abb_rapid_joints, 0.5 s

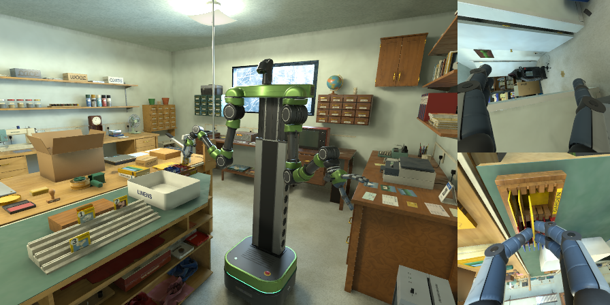R joints 90 7 127 22 -96 -166, 174 -624 134, 40 11 -91, -9 99 8, 0, tips 0 -8 145, 12 7 146, -12 7 146. L joints 56 0 133 0 -101 0, 368 637 196, 55 78 -31, -18 -25 -95, 126, tips 0 75 145, 12 -74 147, -12 -74 147. Torso joints 612. Base. Camera 1473 765 587, -79 -58 -22, -60 80 1
T_ROB_R: MoveAbsJ [90.3,6.8,126.6,21.7,-96.4,-166.2], vmax, fine, tool0;
T_ROB_R: g_MoveTo 0.0;
T_ROB_R: Set_thumb [0.0,-8.2,144.8];
T_ROB_R: Set_index [11.5,7.3,146.4];
T_ROB_R: Set_middle [-11.5,7.1,146.1];
T_ROB_L: MoveAbsJ [55.6,0.0,132.7,0.3,-100.7,-0.4], vmax, fine, tool0;
T_ROB_L: g_MoveTo 126.1;
T_ROB_L: Set_thumb [0.0,75.2,145.4];
T_ROB_L: Set_index [11.5,-74.1,146.5];
T_ROB_L: Set_middle [-11.5,-74.1,146.5];
Set_torso [611.6];
Set_base [0.0,0.0,0.0];

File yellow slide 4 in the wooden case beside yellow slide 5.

T_ROB_R: MoveAbsJ [90.1,5.5,126.2,20.9,-94.4,-166.7], vmax, fine, tool0;
T_ROB_R: Set_thumb [0.0,-0.1,141.4];
T_ROB_R: Set_index [11.5,-0.7,143.3];
T_ROB_R: Set_middle [-11.5,-0.6,142.4];
Set_base [-0.2,0.0,0.0];
